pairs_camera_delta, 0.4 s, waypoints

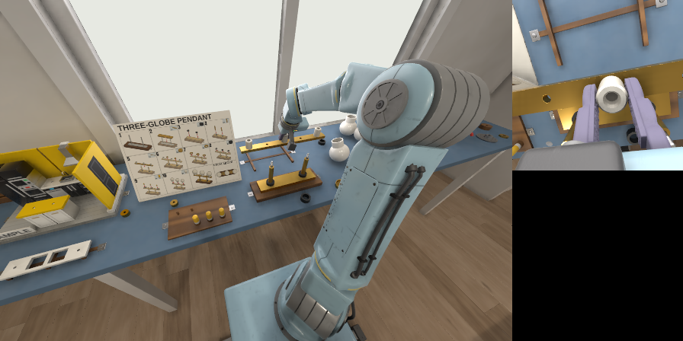R 104 -134 689, -13 37 92, 96 -20 21, 26. Base. Camera 1429, 0 -72 -69

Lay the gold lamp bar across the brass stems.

position x=+14 y=+49 z=-69 rotation rx=-0.2 ry=-0.2 rz=-0.3 grip=-18
